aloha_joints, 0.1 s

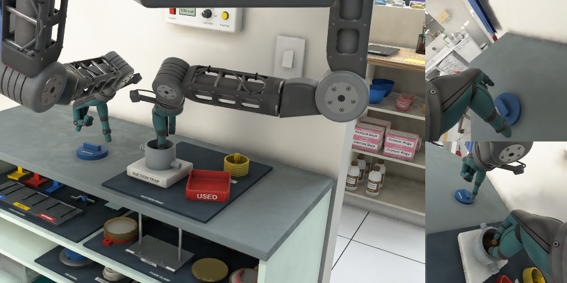R joints -8 7 -52 102 -35 -76 66, 335 14 951, 0 0 -100, 99 -17 0, 10, tips 15 29 125, 15 65 126, 6 43 74, -10 40 66. L joints 16 13 -41 79 -17 -75 79, 529 155 923, -1 1 -100, -81 -58 0, 72, tips 15 12 123, 15 -106 124, 6 -44 75, -10 -40 67. Torso joints 614. Base. Camera -750 298 1422, 86 -33 -38, -34 -94 4
[0.278, 0.223, -0.714, 1.383, -0.291, -1.301, 1.370, 0.74, 0.015, 0.012, 0.123, 0.015, -0.106, 0.124, 0.006, -0.044, 0.075, -0.010, -0.040, 0.067, -0.135, 0.121, -0.911, 1.788, -0.616, -1.320, 1.150, 0.11, 0.015, 0.029, 0.125, 0.015, 0.065, 0.126, 0.006, 0.043, 0.074, -0.010, 0.040, 0.066, 0.614, 0.000, 0.000, 0.000]

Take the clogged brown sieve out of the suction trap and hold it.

[0.273, 0.231, -0.719, 1.408, -0.284, -1.302, 1.351, 0.52, 0.015, -0.004, 0.124, 0.015, -0.094, 0.126, 0.006, -0.044, 0.075, -0.010, -0.040, 0.067, -0.135, 0.121, -0.911, 1.788, -0.616, -1.320, 1.151, 0.02, 0.015, 0.035, 0.125, 0.016, 0.060, 0.126, 0.006, 0.043, 0.074, -0.010, 0.040, 0.067, 0.614, 0.000, 0.000, 0.000]
